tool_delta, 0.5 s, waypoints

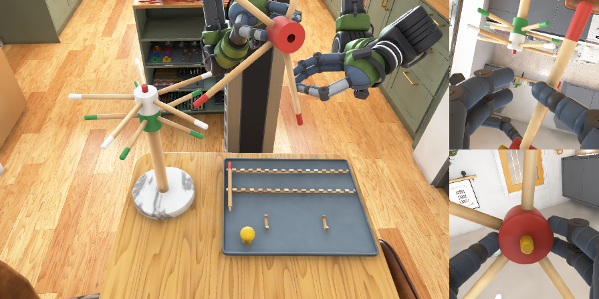R 95 275 593, 37 -6 -93, 92 -8 38, 42, tips 0 -29 144, 12 30 147, -12 30 146. L 153 381 593, -94 32 10, -6 14 -99, 17, tips 0 16 144, 12 -18 147, -12 -18 147. Base. Camera 1762, 0 69 72, 100 0 0

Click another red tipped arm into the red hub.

R499502499499500502485t500531488i500474492m500474492 L501501489500500500508t500509504i500501500m500501500 B500500500
